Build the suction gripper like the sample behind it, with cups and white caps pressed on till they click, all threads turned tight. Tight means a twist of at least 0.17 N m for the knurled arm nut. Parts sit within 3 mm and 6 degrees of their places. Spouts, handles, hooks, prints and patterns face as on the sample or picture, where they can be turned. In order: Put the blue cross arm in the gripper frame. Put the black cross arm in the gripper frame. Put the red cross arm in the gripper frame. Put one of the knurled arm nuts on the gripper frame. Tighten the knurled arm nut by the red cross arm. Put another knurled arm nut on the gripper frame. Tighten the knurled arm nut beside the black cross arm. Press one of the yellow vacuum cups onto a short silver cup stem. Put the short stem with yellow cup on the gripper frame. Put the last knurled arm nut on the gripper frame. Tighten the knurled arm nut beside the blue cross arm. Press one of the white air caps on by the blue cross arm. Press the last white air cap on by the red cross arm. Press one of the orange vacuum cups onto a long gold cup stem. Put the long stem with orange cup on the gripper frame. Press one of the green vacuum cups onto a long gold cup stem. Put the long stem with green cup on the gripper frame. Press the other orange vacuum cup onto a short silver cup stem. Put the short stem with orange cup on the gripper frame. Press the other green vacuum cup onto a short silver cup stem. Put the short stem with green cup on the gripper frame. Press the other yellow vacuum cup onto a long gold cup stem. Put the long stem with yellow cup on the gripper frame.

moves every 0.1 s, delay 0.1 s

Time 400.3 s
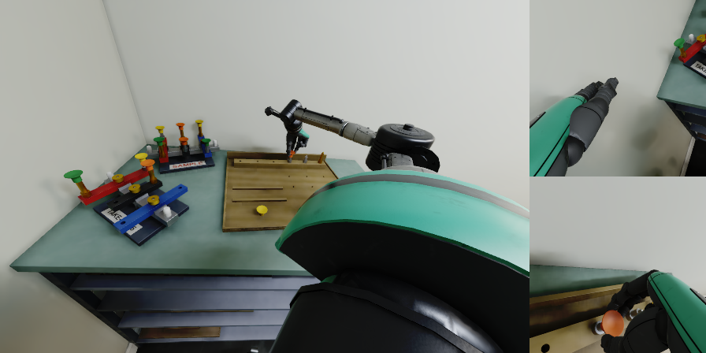C536 R541593423502600502560497580027t515524626i524565627m507566627r490540566l478539560e575541331 L416534248499600499582500443029t555396574i527357597m504346602r482355597l461380588e405520161 E445531

Rt501511497i499496498r500500497
Rt501512497i499493498m500495498l501501497
Rm500494498r500500497
Rr500500497l500500498
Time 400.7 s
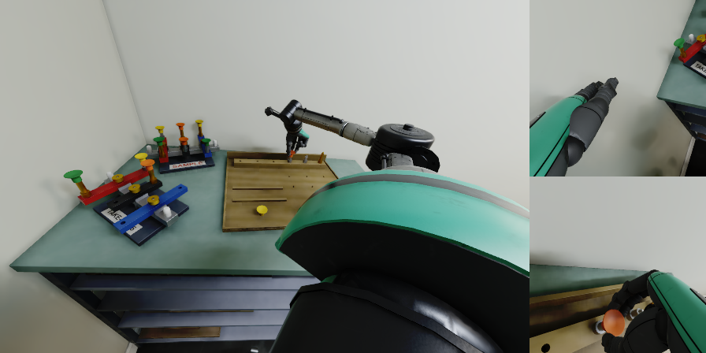C536 R541593423502600502560497580026t515525624i524565626m506566626r490540563l479540557e575541331 L416534248499600499582500443029t555396574i527357597m504346602r482355597l461380588e405520161 E445531

Rt501510498l500500498
Rr500500497l500500498
hold
R500493500r500500497l500501498
R500483500
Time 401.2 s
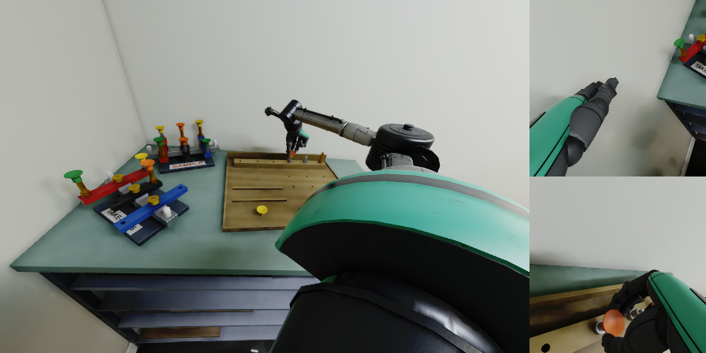C536 R541593423502600502560497580026t515525624i524565626m506566626r491540560l479540554e575541331 L416534248499600499582500443029t555396574i527357597m504346602r482355597l461379588e405520161 E445531

R495473496500499500500
R485466489500497500500r499501498l500501498
R473465481500496500500
R464472474500495500500
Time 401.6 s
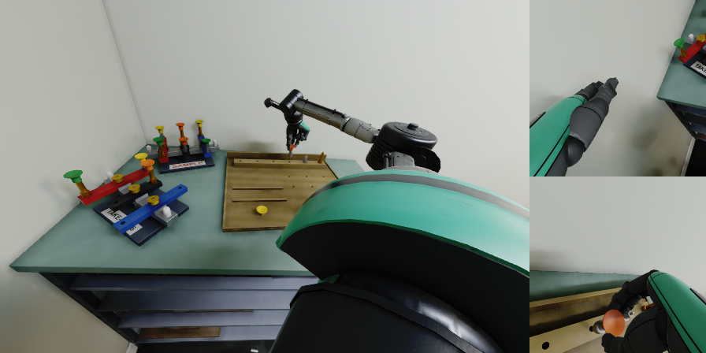C536 R537581420501600502558497582026t515525624i524565626m506566625r490541557l478541552e575540331 L416534248499600499582500443029t555396574i527357597m504346602r482355597l461379588e405520161 E445531

R458480470499495500500m500496499r500502499
R456484469499495500500
R456486469499495500500
R456488469499495500500
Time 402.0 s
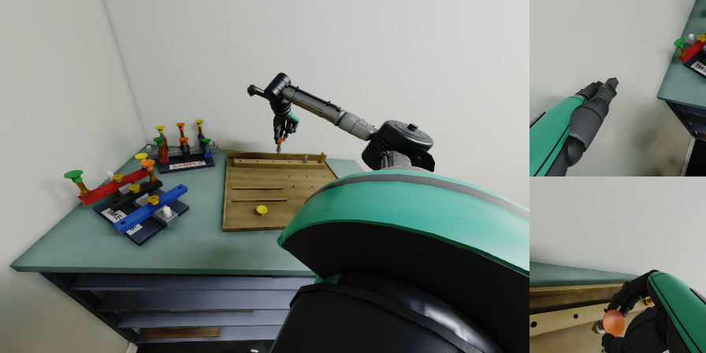C536 R520573408501600502552498585026t515525624i524565626m506566626r490543556l478542551e572541333 L416534248499600499582500443029t555396574i527357597m504346602r482355597l461379588e405520161 E445531

R456490469499495500500
R456491469499495500500
R456492468499495500500e477504511 Ll500501501
R455492468499494501500e475503510 Ll500498497
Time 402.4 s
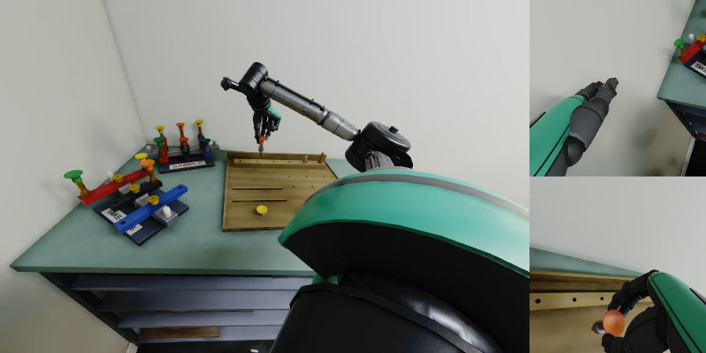C536 R502569394501600501546498589026t515525624i524565626m506566626r490543556l478542551e563544337 L416534248499600499582500443029t555396574i527357597m504346602r482355597l461379588e405520161 E445531

R455492468499494501500
R455495469499495500500e470499509
R456495469499495500500e469487508 Ll499497496
R456495468499495500500e471480506
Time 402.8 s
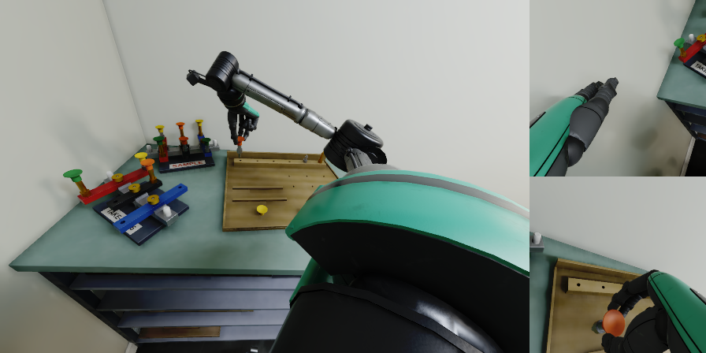C536 R483566381501600501538499592026t515525624i524565626m506566626r490543556l478542551e551543341 L416534248499600499582501443029t555396574i527357597m504346602r482355597l461379588e405520161 E445531

R457496468499495500500e470480504
R456496469500495500500e467482503 Le499501501
R456497469499495501500e464484501
R456499468499495500500e461487499
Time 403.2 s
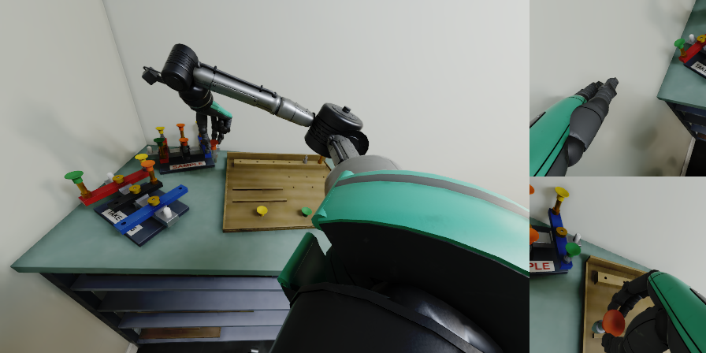C536 R464565368501600500532499595026t515525624i524565626m506566626r490543556l478542551e537535342 L416534248499600499582501443029t555396574i527357597m504346602r482355597l461379588e405521162 E445531

R455498469499495501500e460484496
R455500468499495501500e461480493
R456501468499495500500e462477489 Le500501500
R456502468500495500500e462474485
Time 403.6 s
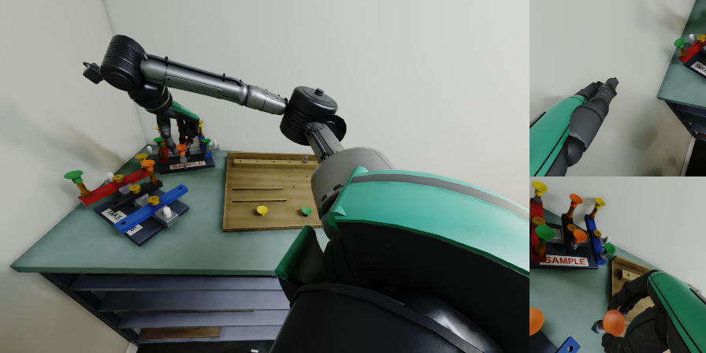C536 R445565354500600499525501597026t515525624i524565626m506566626r490543556l478542551e520527339 L416534248499600499582500443029t555396574i527357597m504346602r482355597l461379588e405520162 E445531

R456503469500495501500e462475482
R456504469499495501500e461481480
R457508470499495501500e460492480 Ll500501501
R458513470500495500500e461502480 Ll499498497
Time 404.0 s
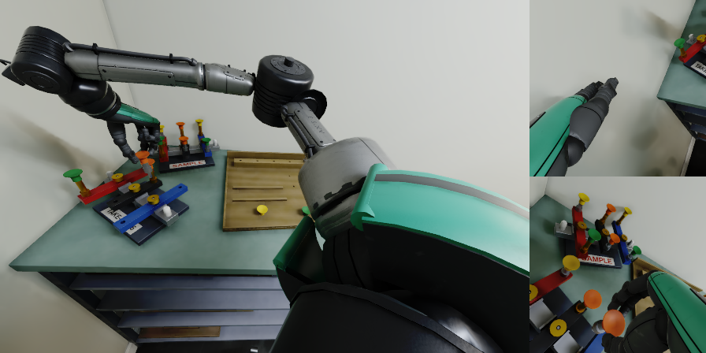C536 R427566341501600498518502598026t515525624i524565626m506566626r490543556l478542551e504519331 L416534248499600499582500443029t555396574i527357597m504346602r482355597l461379588e405520162 E445531

R466517475500495500500e467506483
R477519484e480509490
R489515493500498501500e491506496 Ll500497496
R497508497
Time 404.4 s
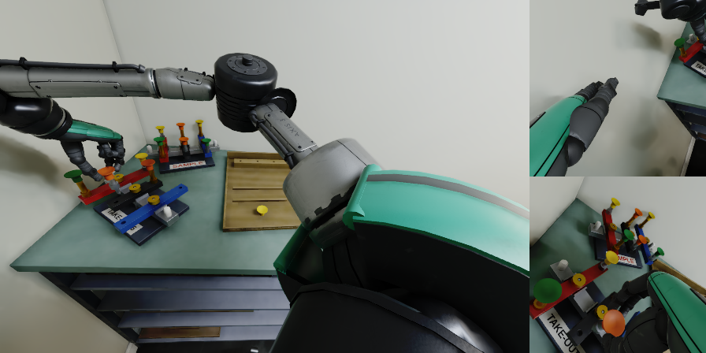C536 R414574332501600498512502599026t515525624i524565626m506566626r490543556l478542551e494522326 L416534248499600499582500443029t555396574i527357597m504346602r482355597l460379588e405520162 E445531

R500500499
hold
hold
hold
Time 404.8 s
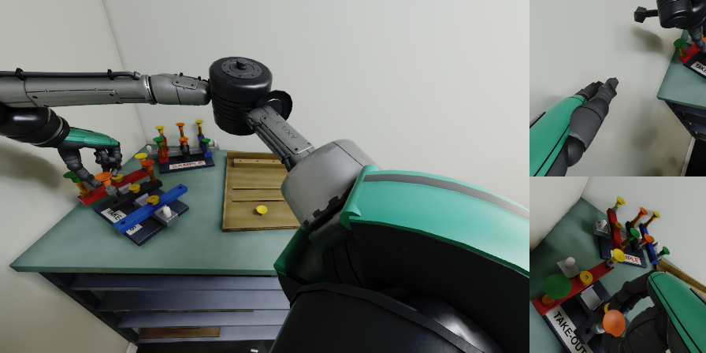C536 R413575332501600498512502599026t515525624i524565626m506566626r490543556l478542551e494522326 L416534248499600499582500443029t555396574i527357597m504346602r482355597l461379588e405520162 E445531

R500501500499500501500
R500503501498500502500
R500504501497500502500
R499505501497500502500
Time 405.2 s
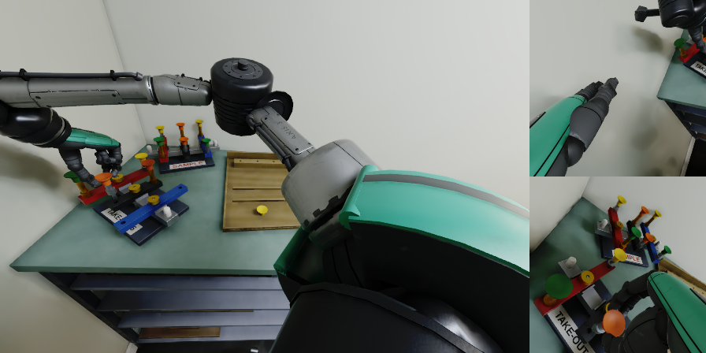C536 R413576332499600496512504599026t515525624i524565626m506566626r490543556l478542551e495523327 L416534248499600499582500443029t555396574i527357597m504346602r482355597l461379588e405520162 E445531

R500506501498500501500
R500506500
R500505499
R500505499
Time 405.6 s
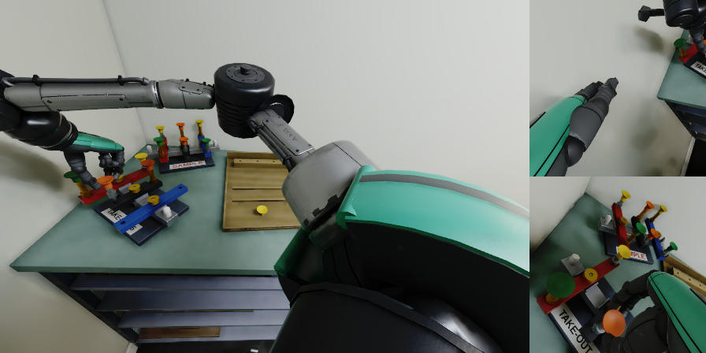C536 R413578332498600494512506599026t515525624i524565626m506566626r490543556l478542551e495525327 L416534248499600499582500443029t555396574i527357597m504346602r482355597l461379588e405520161 E445531

R500505500 Ll500501501
R500505500 Ll499498497
R501505500
R501506500
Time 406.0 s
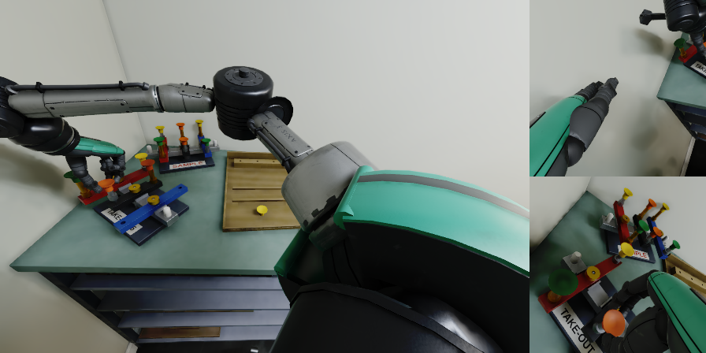C536 R413581332498600494511506599026t515525624i524565626m506566626r490543556l478542551e495526327 L416534248499600499582500443029t555396574i527357597m504346602r482355597l461380589e405520161 E445531

R500506500
R500505500
R500503500
hold
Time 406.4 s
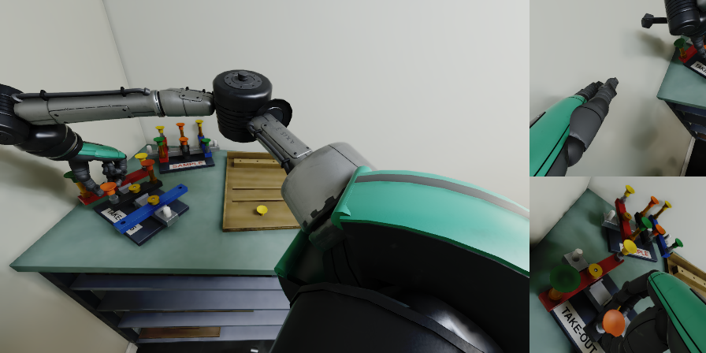C536 R413583332498600494512506599026t515525624i524565626m506566626r490543556l478542551e495527328 L416534248499600499582500443029t555396574i527357597m504346602r482355597l460379588e405520161 E445531

hold
Rt501508499i499496500m500497499
Rt500502500i500499500m500499500
Rt500499500i500501500m500501500
Rt500499500m500502500
Rt500498500i500502500m500502500
Rt500498500i500503500m500503500
Rt500494500i500508500m500507500r500499502l500499501
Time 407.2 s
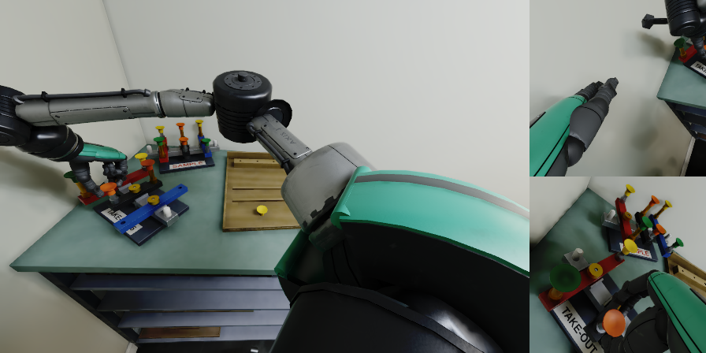C536 R413583332498600494512506599030t514523625i524567626m506568626r490543556l478542551e495527328 L416534248499600499582500443029t555396574i527357597m504346602r482355597l460379588e405520161 E445531

Rt500496500r500499504
Rt501498500l501498505 Ll500501501
Rr500499506l500499504 Ll500498497
Rl500499503
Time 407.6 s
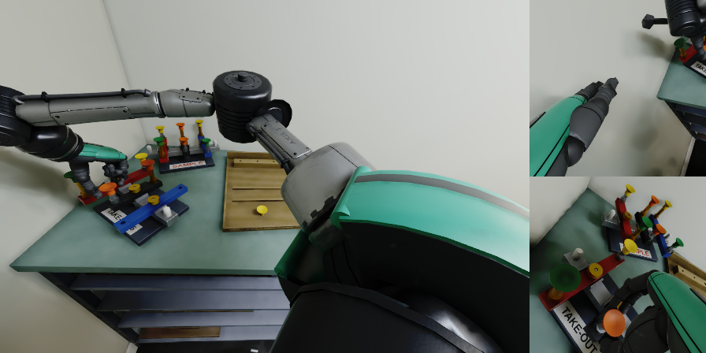C536 R413583332498600494512506599040t515519625i524574626m506574626r490542560l478540554e495527328 L416534248499600499582500443029t555396574i527357597m504346602r482355597l461380589e405520161 E445531

Rr500500503l500500502
Rr500500502
Rr500500502l501500502
hold
Rl500500502
Rr500499501
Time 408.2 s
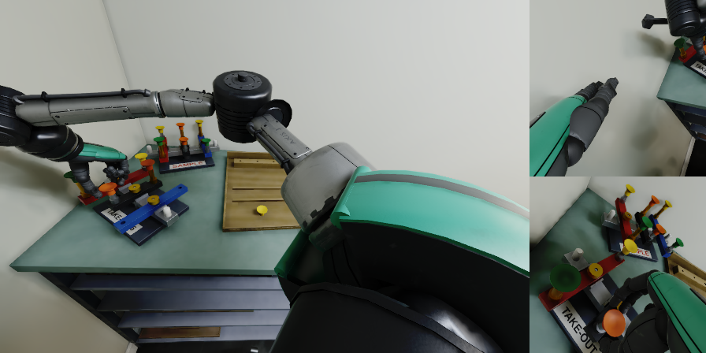C536 R413583332498600494512506599040t515519625i524574626m506574626r490541565l478539559e495527328 L416534248499600499582500443029t555396574i527357597m504346602r482355597l461379588e405520161 E445531

R501498500t500501500i500499500m500499500
R501488500500499500500
R505478502500496500500
R519475507500490500500e526487513
R534480513500484500500e545489521
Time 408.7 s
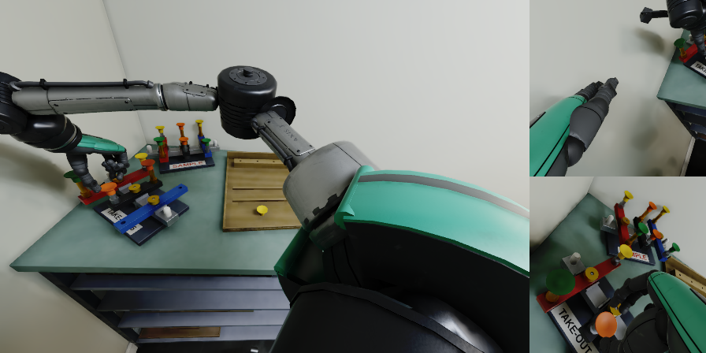C536 R416577333498600494505506600039t515520625i524573626m506573626r490540566l478540559e500524330 L416534248499600499582500443029t555396574i527357597m504346602r482355597l461379588e405520162 E445531

R544489516500481500500e556495524
R547498515500480499500e561503522
R547501514500481500500e563506517
R547505512500481500500
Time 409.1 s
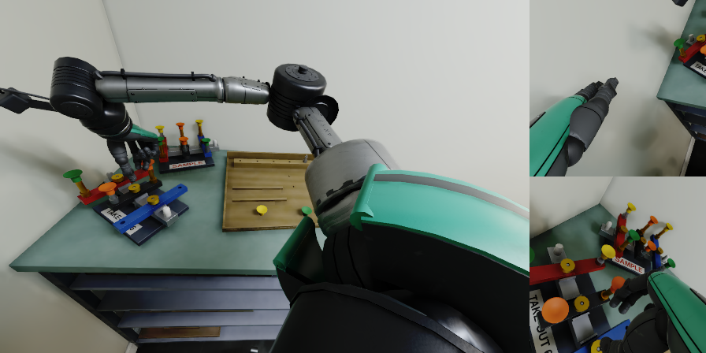C536 R435573340500600495477505597039t515520625i524573626m506573626r490540566l478540559e524523339 L416533248499600499582500443029t555396574i527357597m504346602r482355597l461379588e405520161 E445531

R547506510500481500500
R548507509500481499500
R548508509500481500500
R548509509500481500500 Ll500501501
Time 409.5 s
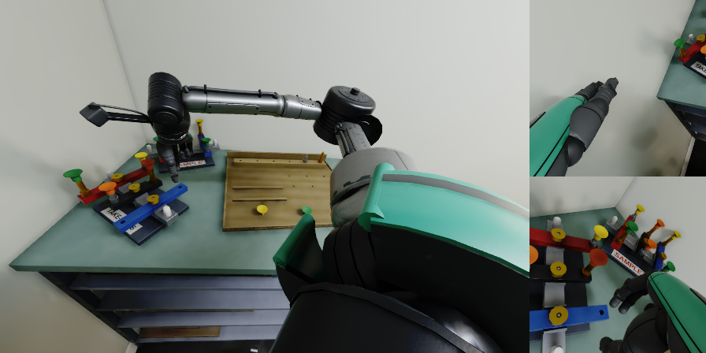C536 R455576344501600495451504587039t515520625i524573626m506573626r490540566l478540559e551532340 L416533248499600500582500443029t555396574i527357597m504346602r482355597l461379588e405520162 E445531

R548509508501481500500 Ll499498497
R548510507501481500500
R548510506500481500500
R548510506500481500500
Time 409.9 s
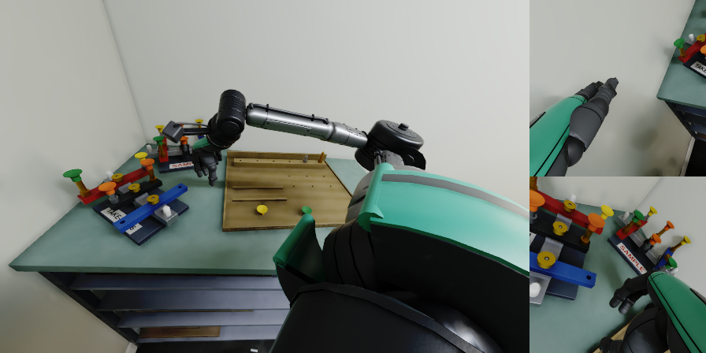C536 R475581347502600497429503571039t515520625i524573626m506573626r490540566l478540559e577544330 L416533248499600499582500443029t555396574i527357597m504346602r482355597l460380588e405520161 E445531

R548510505500480500500
R548511504500480500500e540530456
R548511504500481501500
R547511503500481501500
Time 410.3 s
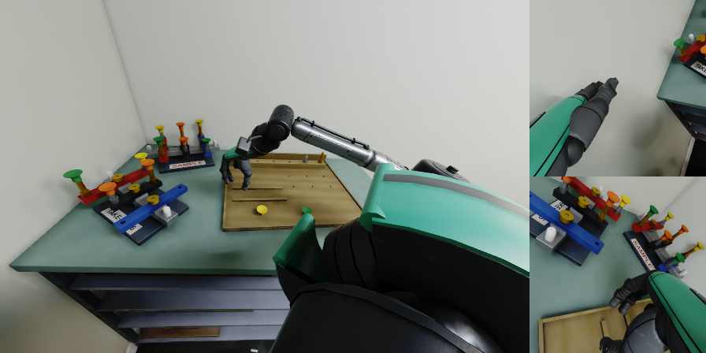C536 R495586350501600498412502548039t515520625i524573626m506573626r490540566l478540559e594557312 L416534248499600500582501443029t555396574i527357597m504346602r482355597l460379588e405520161 E445531

R548512503501480500500
R548512503501480500500e514518464
R548512502500480500500e510518468
R548512501500480500500e507513473
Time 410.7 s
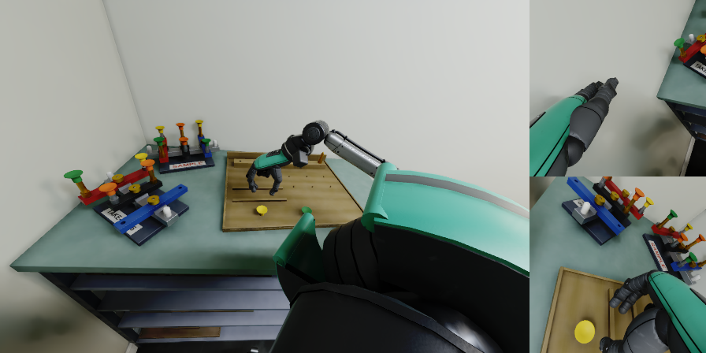C536 R516591350501600499402501522039t515520625i524573626m506573626r490540566l478540559e601564296 L416534248499600499582500443029t555396574i527357597m504346602r482355597l460379588e405520162 E445531

R548512501501481500500e506508476
R548513500501481500500e504507480
R548513499500480500500e503504485
R546513498500481500500e501503490
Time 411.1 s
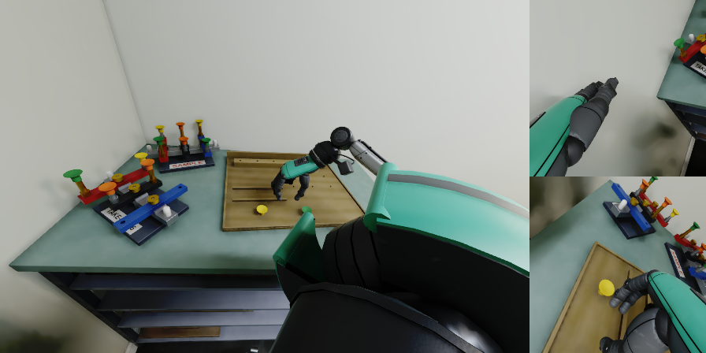C536 R536596350499600500400499494039t515520625i524573626m506573626r490540566l478540559e603567287 L416533248499600499582500443029t555396574i527357597m504346602r482355597l460379588e405520162 E445531

R539512498500484499500e501501493 Ll500501501
R528510498500488499500 Ll500498497
R514505499500493499500
R505502500
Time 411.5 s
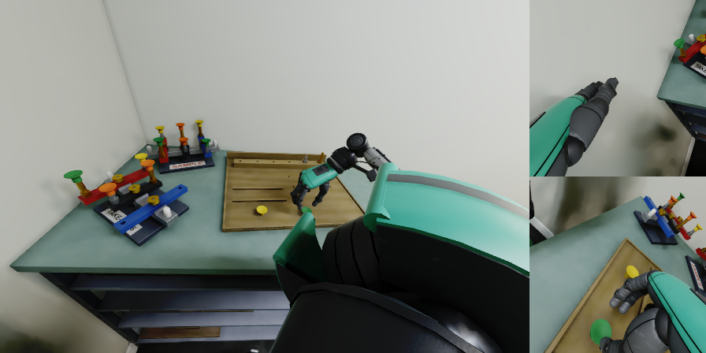C536 R548600349499600500403499477039t515520625i524573626m506573626r490540566l478540559e603568284 L416534248499600499582501443029t555396574i527357597m504346602r482355597l461380589e405520162 E445531

hold
hold
R501506501499500500500
R503513502499500501500
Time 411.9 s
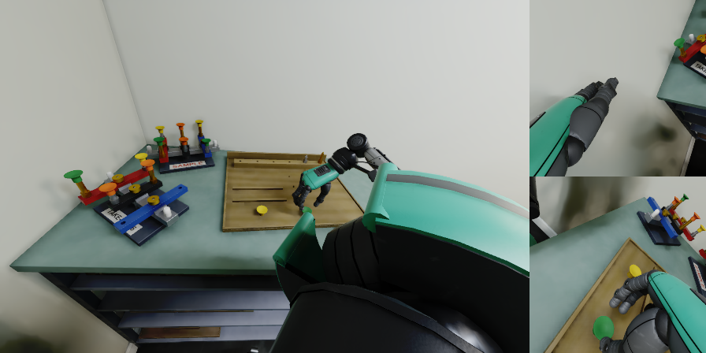C536 R548601350500600500403500477039t515520625i524573626m506573626r490540566l478540559e603568284 L416534248499600499582500443029t555396574i527357597m504346602r482355597l461379588e405520162 E445531

R502516502
R501514501e501499498
R500509500e502497498
R500503499
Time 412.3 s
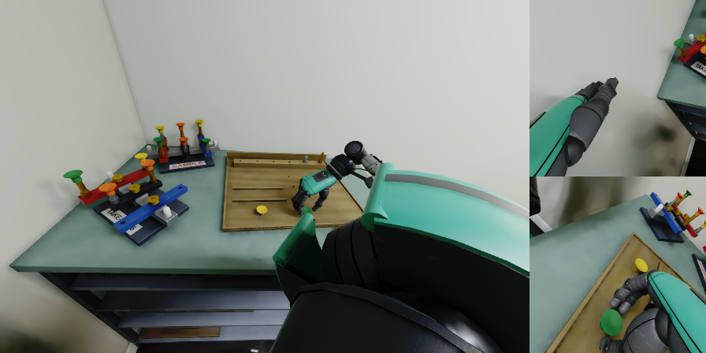C536 R549607350499600499403499477039t515520625i524573626m506573626r490540566l478540559e604567284 L416534248499600499582500443029t555396574i527357597m504346602r482355597l461379588e405520161 E445531

hold
hold
Rt500504500i500495500m500496500
R500499500t500509500i500490500m500491500
Rt500513500i500486500m500487500
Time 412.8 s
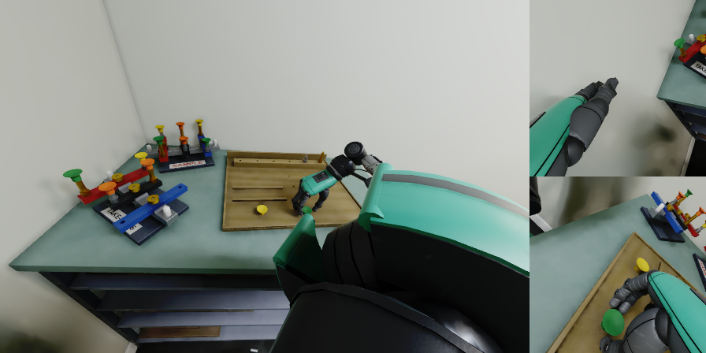C536 R549607350499600499403499477035t515521625i524571626m506572626r490540566l478540559e604567284 L416533248499600499582501443029t555396574i527357597m504346602r482355597l461379588e405520162 E445531

Rt500513500i500493500m500488500
Rt500505498i499498498m500499498
Rt501509497i498498498m500499497r500500497l501500498
hold
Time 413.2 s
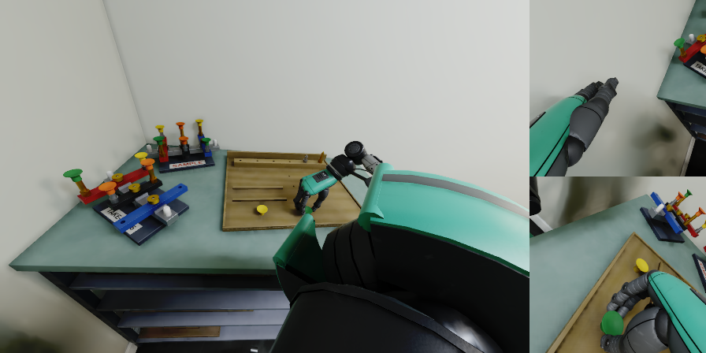C536 R549606350499600500403499477028t515523626i524566626m506567626r490540566l478540559e604567284 L417533248499600499582500443029t555396574i527357597m504346602r482355597l461379588e405520162 E445531

Rr500500497l501501497 Ll500501501
Rr500500497 Ll499498497
Ri500496499r500500497l500500498
Rr500500497l500500498
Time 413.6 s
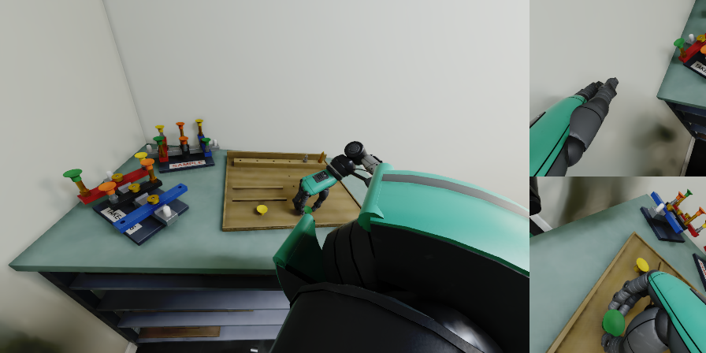C536 R549606350499600499403499477028t515525625i524567626m506568625r490540562l479540556e604567284 L416533248499600499582500443029t555396574i527357597m504346602r482355597l461380589e405520162 E445531

R500498501
R501491504500502500500r500501498l500501498
R502484509500504500500
R504484523500510500500
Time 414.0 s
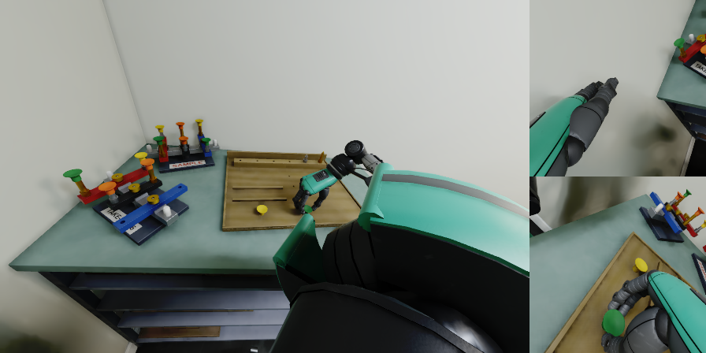C536 R549604351499600500402499479028t515525625i524567626m507568625r490540559l479541554e604566285 L416533248499600499582500443029t555396574i527357597m504346602r482355597l460379588e405520162 E445531

R506487538500515500500r500501499l500500499
R507490546500518500500
R507491548500519499500e493495525
R507491548501519499500t501508498r499501499e492494525
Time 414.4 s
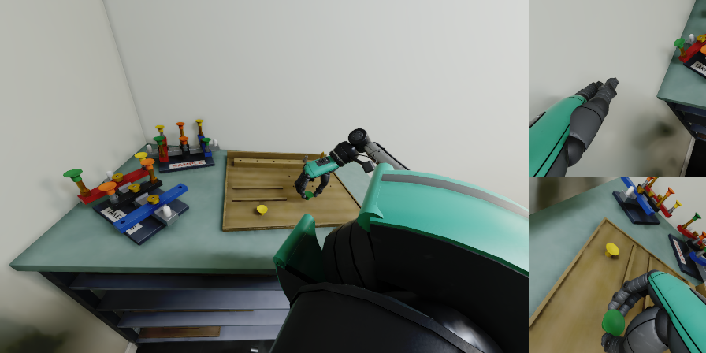C536 R552599366499600499400499500028t515525625i524567626m507568625r490541558l478541553e602563294 L416533248499600499582501443029t555396574i527357597m504346602r482355597l460379588e405520161 E445531

R507490547501519499500e491494525
R508490547501519499500
R508491547501519499500 Ll500498497
R507490548501519499500
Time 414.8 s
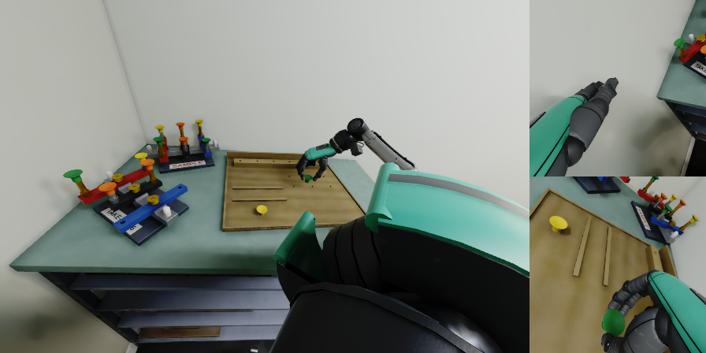C536 R555595386499600500404499527028t515525624i524567626m507568625r490542558l478541552e598560305 L416534248499600499582500443029t555396574i527357597m504346602r482355597l460379588e405520162 E445531

R507490548500519499500
R508490547500518499500
R508490547501518499500
R508490547501519499500
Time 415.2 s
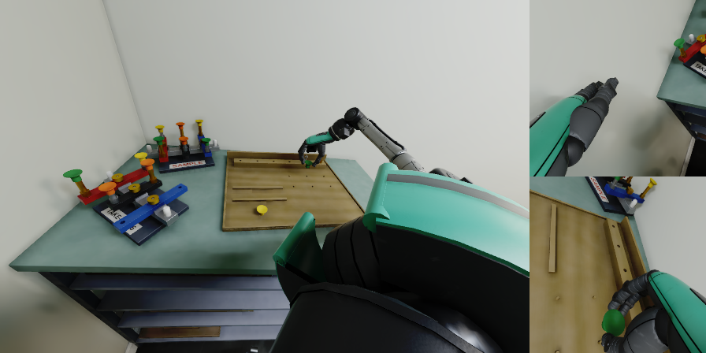C536 R557591406500600499414500551028t515525624i524567626m507568625r490542558l478541552e591553317 L416533248499600500582501443029t555396574i527357597m504346602r482355597l461379588e405520161 E445531

R507490546501519499500
R506493539501516499500
R505496529501512499500
R503499516
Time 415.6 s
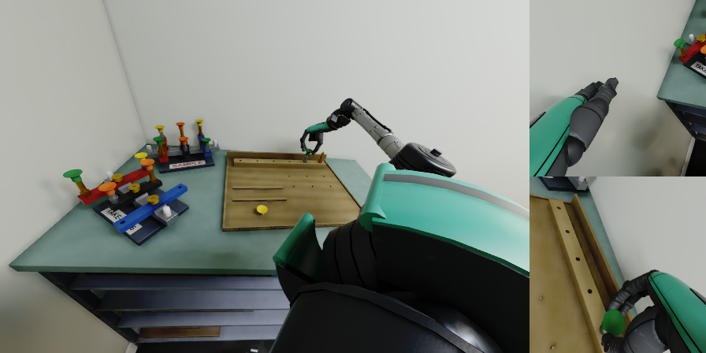C536 R560587423500600499429500570028t515525624i524567626m507568625r490542558l478541552e581546327 L416533248499600499582501443029t555396574i527357597m504346602r482355597l461379588e405520161 E445531

hold
hold
hold
R501501500
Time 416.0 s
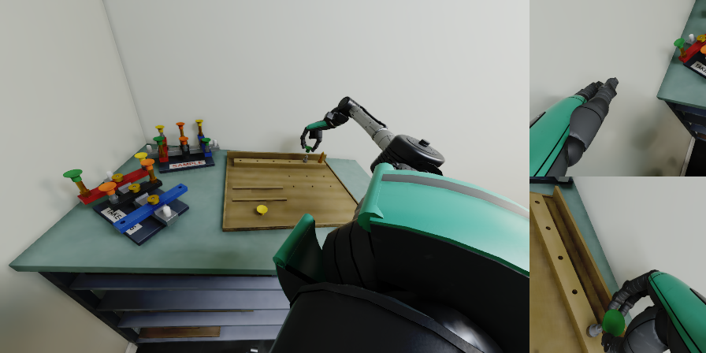C536 R560587426500600500431500572028t515525624i524567626m507568625r490542558l478541552e580546328 L416533248499600499582500443029t555396574i527357597m504346602r482355597l461379588e405520162 E445531

R500503499
R500505499
R500505498500501500500
R500505499
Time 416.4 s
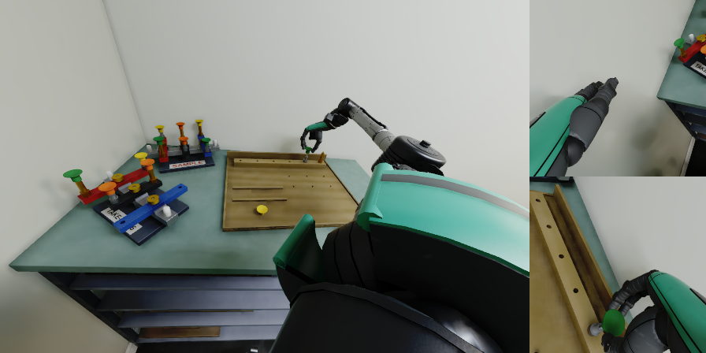C536 R561589425500600500431501572028t515525624i524567626m507568625r490542558l478541552e581546327 L416533248499600499582500443029t555396574i527357597m504346602r482355597l461379588e405520162 E445531

R501506500
R501506500
R500506500
R500505500
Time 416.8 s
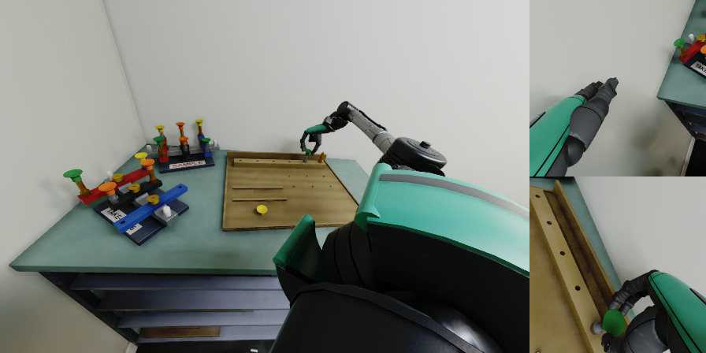C536 R561591425500600500432501573028t515525624i524567626m507568625r490542558l478541552e581547327 L416533248499600499582500443029t555396574i527357597m504346602r482355597l461379588e405520162 E445531

hold
Rt502508498 Ll500501501
Ll499498497
hold
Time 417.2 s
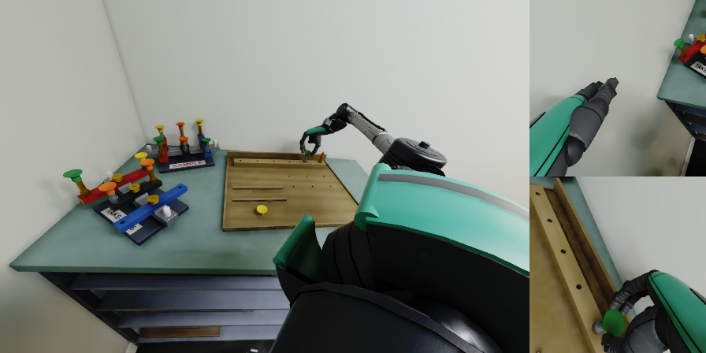C536 R561592425500600500432500573028t516525624i524567626m507568625r490542558l478541552e581547327 L416533248499600499582500443029t555396574i527357597m504346602r482355597l461380589e405520162 E445531

Rt501506499i499497499
Rt500502500i500499500m500499500
Rt500499500i500501500m500501500
Rt500499500i500501500m500502500 Ll500498497
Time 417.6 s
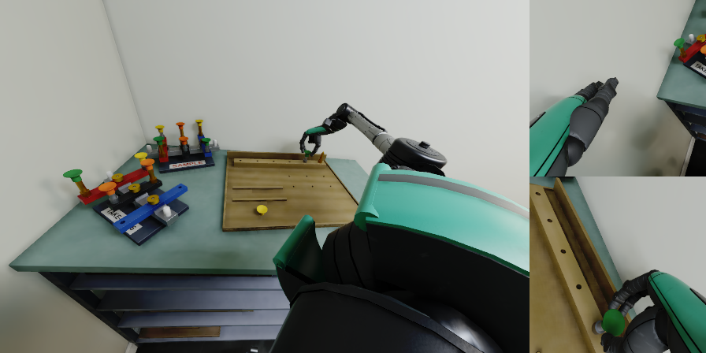C536 R561592425500600500432501573029t516524624i524568626m507568625r490542558l478541552e581547327 L416533248499600499582500443029t555396574i527357597m504346602r482355597l460379588e405520162 E445531

Rt500498500i500502500m500502500
Rt500498500i500502500m500503500
Rt500495500i500507500m500505500r500500501l500500501
Rm500505500r500500503l500500503
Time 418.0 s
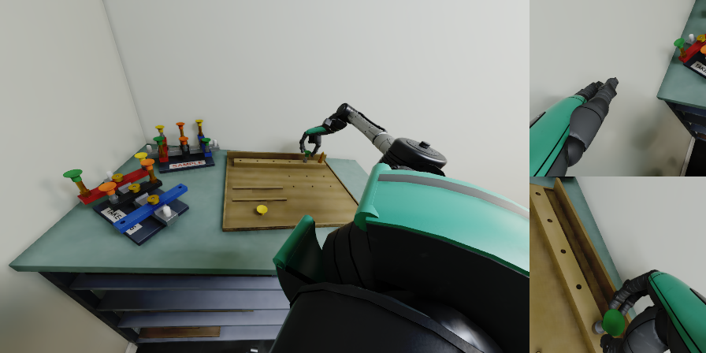C536 R561592425500600500432501573033t516522624i524570626m507571625r490542558l478541552e581547327 L416533248499600499582500443029t555396574i527357597m504346602r482355597l461380588e405520162 E445531

Rr500499504
Rt499499500l501498505
Ri499500500r500500502
Rr500500502
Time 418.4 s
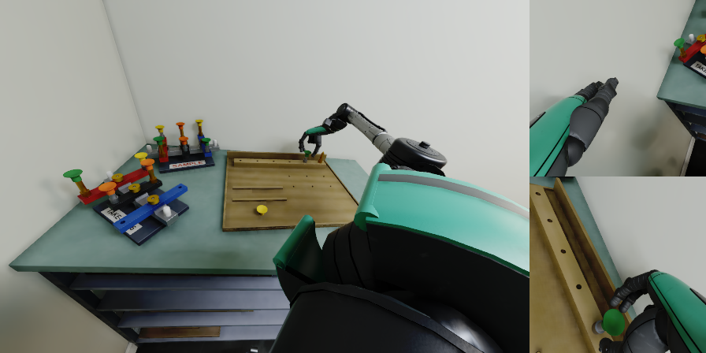C536 R561592425500600500432501573042t515518624i524576626m507575625r490541562l478540557e581547327 L416533248499600499582500443029t555396574i527357597m504346602r482355597l461380588e405520162 E445531

Rr500500502l500500502
Rr500500502
Rr500500502
hold
R500495500
R501490499r500499501
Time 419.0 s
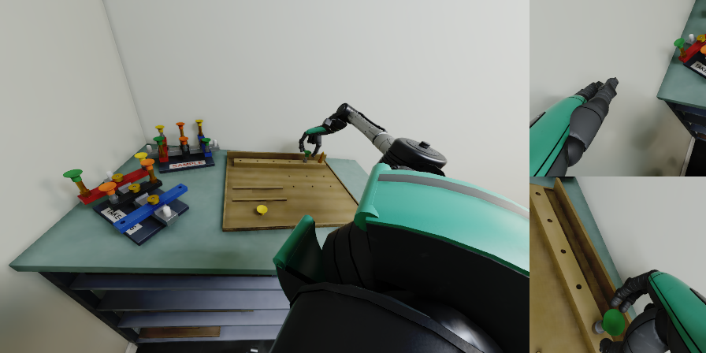C536 R561592425500600500432501573042t515518624i523575626m507575625r490541565l478539559e581547327 L416533248499600499582500443029t555396574i527357597m504346602r482355597l461380588e405520162 E445531

R503489495
R507492491501500501500
R511496488502500502500e514511487
R513499487502500502500e514513486
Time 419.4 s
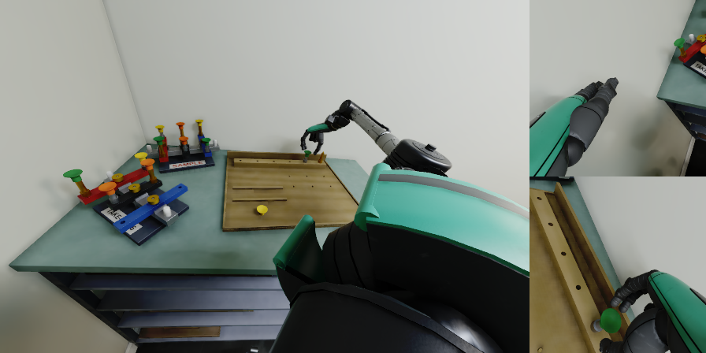C536 R563589423500600501432499573042t515518624i523575626m507575625r490540566l478539559e585549323 L416534248499600499582500443029t555396574i527357597m504346602r482355597l461379588e405520162 E445531

R509502491
R504505497
R501511500
R500515501
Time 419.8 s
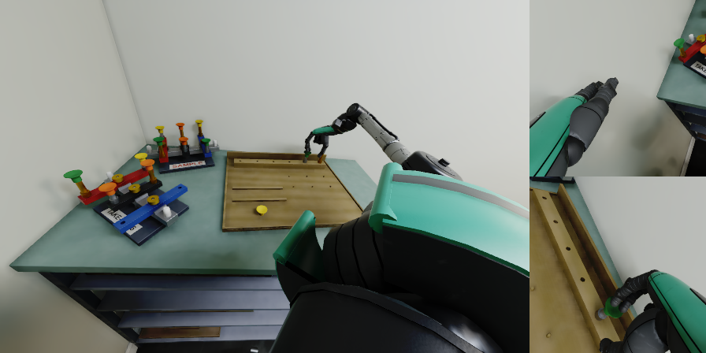C536 R566590420498600502432497573042t515518624i523575626m507575625r490540566l478539559e587551321 L416534248499600499582501443029t555396574i527357597m504346602r482355597l461379588e405520162 E445531

R502519500
R504523500i501502500
R505523501m500503502
hold
